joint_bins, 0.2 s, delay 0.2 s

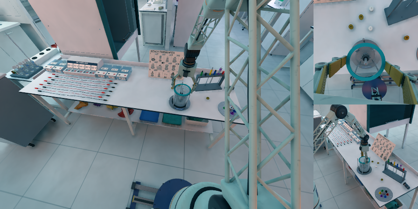R joints -10 46 101 0 33 21, 812 132 182, 0 0 -100, -19 -98 0, 148. Torso joints 242. Base. Camera 55 224 866, 62 11 -78, 18 -98 0

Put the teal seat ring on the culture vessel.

128 129 129 128 127 126 192 128 128 128 128
